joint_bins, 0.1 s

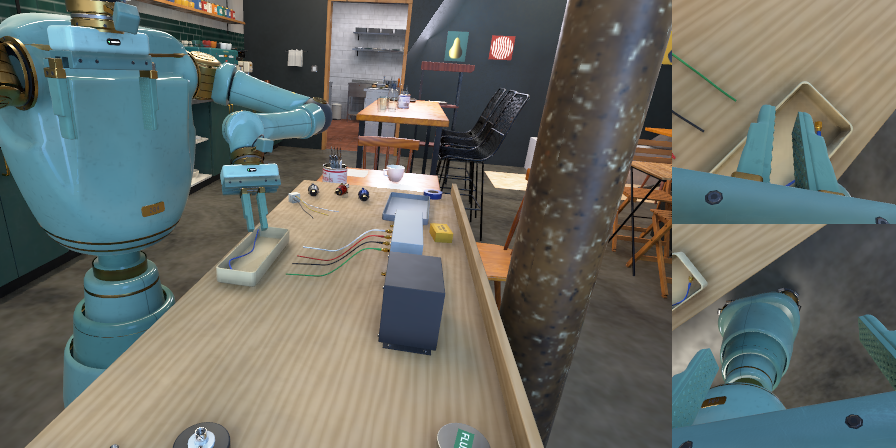R joints 125 53 -92 119 -109 124 -156, 385 -224 1161, 0 0 -100, 0 -100 0, 110. L joints 80 33 -92 127 63 -84 -92, 435 20 953, 48 -37 -79, -60 -80 1, 15. Torso joints 331. Base. Camera 947 -591 1255, -45 82 -35, 87 50 5

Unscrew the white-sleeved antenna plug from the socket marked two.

128 128 128 128 128 128 128 255 129 137 131 127 127 126 137 36 128 128 128 128
